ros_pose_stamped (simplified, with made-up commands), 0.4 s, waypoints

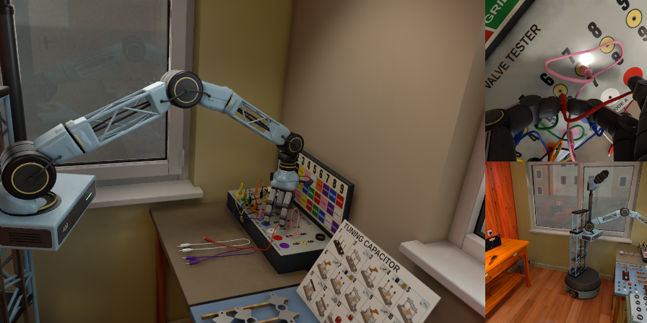R 849 344 880, 2 -11 -99, -46 -89 9, 6, tips 0 -19 158, 30 94 176, 0 10 160, -30 94 176. Base. Camera 608 -1118 1631, 4 93 -35, 100 -2 8
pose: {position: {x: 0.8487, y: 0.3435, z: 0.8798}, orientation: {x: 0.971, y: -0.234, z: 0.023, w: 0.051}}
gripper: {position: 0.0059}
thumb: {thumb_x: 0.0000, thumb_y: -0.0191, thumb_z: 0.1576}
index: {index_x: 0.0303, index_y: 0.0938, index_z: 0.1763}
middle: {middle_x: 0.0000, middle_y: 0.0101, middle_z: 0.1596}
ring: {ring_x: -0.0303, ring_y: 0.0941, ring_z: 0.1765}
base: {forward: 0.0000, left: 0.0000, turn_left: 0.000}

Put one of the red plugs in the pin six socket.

pose: {position: {x: 0.8498, y: 0.3444, z: 0.8756}, orientation: {x: 0.971, y: -0.234, z: 0.032, w: 0.047}}
gripper: {position: 0.0000}
thumb: {thumb_x: 0.0000, thumb_y: -0.0060, thumb_z: 0.1508}
index: {index_x: 0.0303, index_y: 0.0940, index_z: 0.1760}
middle: {middle_x: 0.0000, middle_y: -0.0109, middle_z: 0.1466}
ring: {ring_x: -0.0303, ring_y: 0.0947, ring_z: 0.1763}
